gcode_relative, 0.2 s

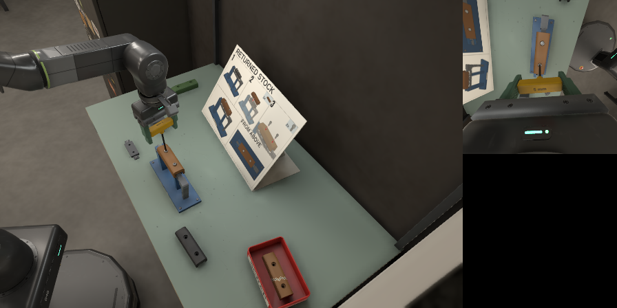R 505 269 229, 0 0 -100, -77 -64 0, 75. Base. Camera 640 -331 865, 7 62 -78, 100 -8 2

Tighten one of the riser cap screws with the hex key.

G91 G1 X-0.4 Y0.9 Z-0.2 A0.1 B0.2 C-25.2 S65.3
